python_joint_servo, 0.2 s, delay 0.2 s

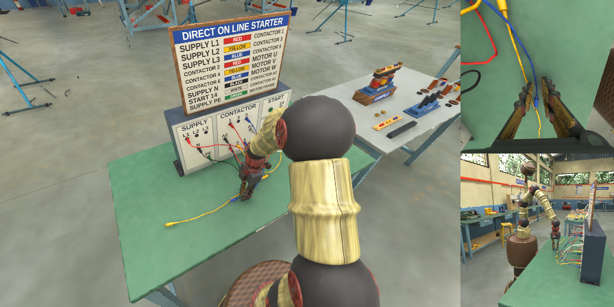R joints 20 1 39 104 13 40 -122, 462 -112 23, -1 16 -99, -100 -3 0, 21. Torso joints 170. Base. Head -25 46. Camera 49 155 803, 62 -30 -72, -43 -90 0
arm.servo_j([0.347, 0.020, 0.685, 1.807, 0.231, 0.703, -2.130])
arm.gripper.move(0.021)
torso.move(0.170)
base.move(0.000, 0.000, 0.000)
head.move(-0.443, 0.803)

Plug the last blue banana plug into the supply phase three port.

arm.servo_j([0.290, 0.003, 0.687, 1.832, 0.248, 0.673, -1.992])
